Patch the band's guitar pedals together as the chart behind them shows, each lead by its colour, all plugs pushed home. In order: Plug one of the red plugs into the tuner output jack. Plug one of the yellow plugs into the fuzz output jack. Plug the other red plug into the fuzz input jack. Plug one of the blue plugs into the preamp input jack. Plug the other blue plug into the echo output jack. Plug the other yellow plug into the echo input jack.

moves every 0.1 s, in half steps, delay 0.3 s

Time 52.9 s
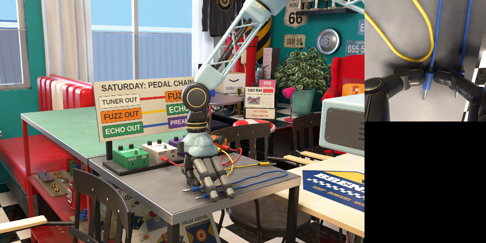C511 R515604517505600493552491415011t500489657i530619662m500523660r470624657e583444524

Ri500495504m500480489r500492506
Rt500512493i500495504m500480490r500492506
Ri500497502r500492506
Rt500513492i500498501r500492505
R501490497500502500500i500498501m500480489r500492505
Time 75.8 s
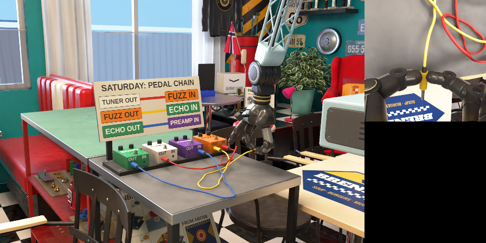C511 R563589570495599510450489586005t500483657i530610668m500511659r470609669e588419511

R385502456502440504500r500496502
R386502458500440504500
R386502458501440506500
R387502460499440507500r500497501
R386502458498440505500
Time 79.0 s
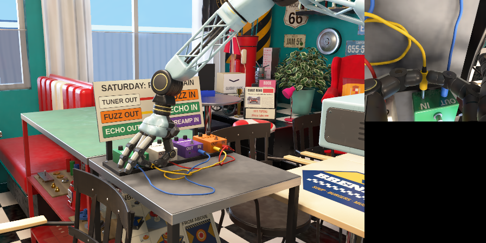C511 R476597547482597487420478444005t500483657i530600675m500511660r470595676e570454522

hold
R497500506
R491500514
R487500518
R486498521
R486500521
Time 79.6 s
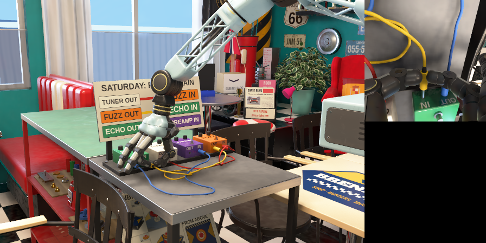C511 R476597548481597487420478444005t500483657i530600675m500511660r470595676e570454522

R484500522
R483500524
R486500521
R489498517t500513493m500477485
hold
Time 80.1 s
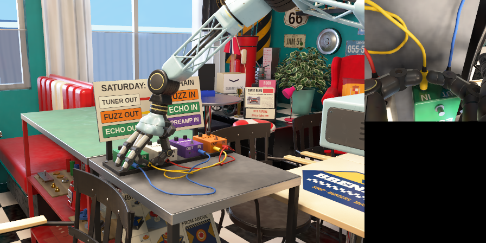C511 R473597552482597487420478444005t500483657i530600675m500512660r470595676e568458523

R494500510
R497500504
hold
R497502504500500500500
hold
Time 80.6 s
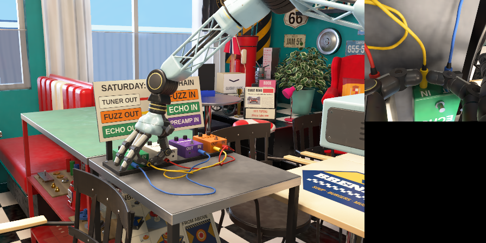C511 R472597553482597487420478444005t500483657i530600675m500511659r470595676e568459523

hold
R499500503t500508496m500487493
Rt500501500m500498500
R501500502500500500500t500499500m500500501
Rm500501500
R498502501t500499499
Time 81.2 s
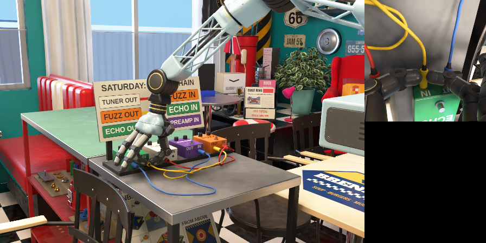C511 R472597553481597488420478444005t500483657i530600675m500512660r470595676e568458523

Rt500499500m500501499
R500496500t500495500m500504500
R502490499t500491501i500512493m500511500r500514493
R503476496t500487501i500514491m500513500r500520489
R506460490502500499500t500488501i500513491m500513500r500522486
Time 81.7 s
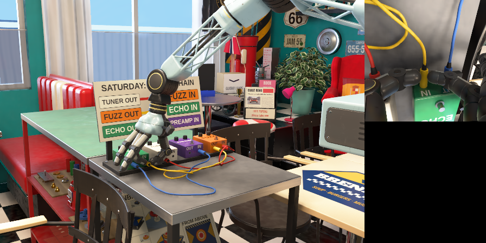C511 R472597553481597488420478444009t500481657i530600675m500514660r470595676e568458523

R517436473504500495500t500489500i500509493m500512500r500515489
R530420455506500490500t500493500i500512491m500508500r500511491
R541416440508500485500t500497500i500510492r500507494
R546422433510500484500i500507494e501396441
R545426431510500484500r500503498
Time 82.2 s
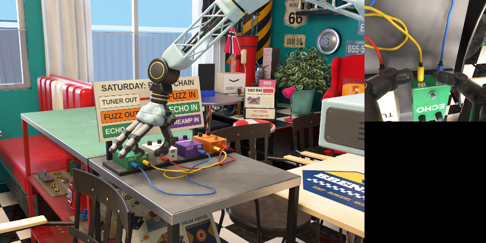C511 R476583547484598491419482444042t500466657i530617663m500532660r470620661e570442518

R545432436509500482500i500502498
R535446450506500486500
R522464464503500489500
R514482484501500493500
hold
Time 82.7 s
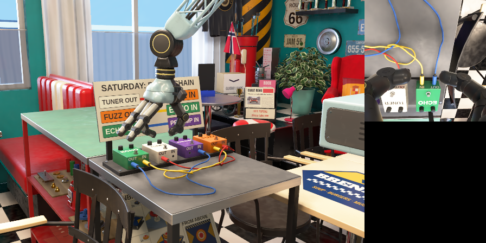C511 R488564531497600500418497443045t500465658i530624657m500533660r470625656e570417501

R501500497
hold
hold
hold
hold
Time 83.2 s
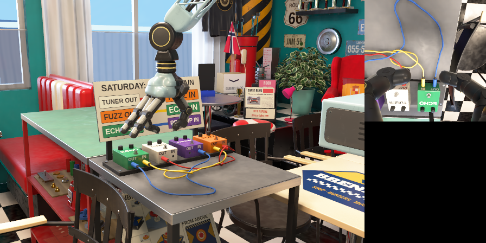C511 R490562528500600500418500443045t500465658i530625657m500533660r470625657e570415498

hold
hold
hold
hold
hold
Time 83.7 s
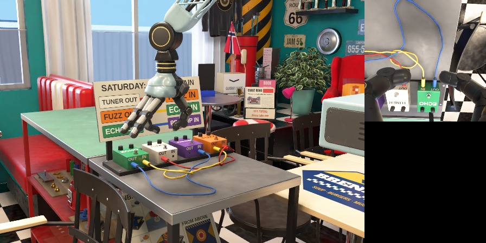C511 R490562528500600500418500443045t500465658i530625657m500533660r470625657e570415498

hold
hold
hold
hold
hold
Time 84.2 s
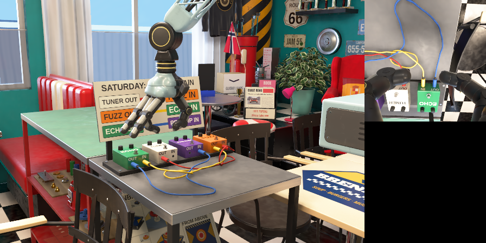C511 R490562528500600500418500443045t500465658i530625657m500533660r470625657e570415498

done
